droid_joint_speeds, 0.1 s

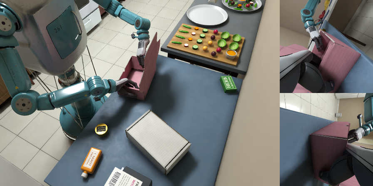R joints 27 33 -44 99 47 -35 -75, 526 -109 32, 76 3 -65, -5 100 -3, 5, tips 16 36 123, 22 56 125, 4 56 124. L joints 36 30 -40 90 70 -54 -70, 517 103 41, 40 -13 -91, 0 99 -14, 21, tips 15 -30 123, 21 -65 124, 4 -67 124. Torso joints 325. Base. Camera 783 -652 790, -25 57 -78, 94 33 -5

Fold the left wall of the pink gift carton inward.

[0.00, 0.00, 0.00, 0.00, -0.01, 0.00, 0.00, 1.00, 0.000, 0.000, 0.000, 0.000, 0.000, 0.000, 0.000, 0.000, 0.000, -0.25, 0.10, 0.03, 0.20, -0.19, 0.43, -0.24, 0.97, 0.000, 0.000, 0.000, -0.001, 0.013, 0.008, 0.000, 0.000, 0.000, 0.000, 0.000, 0.000, 0.00]
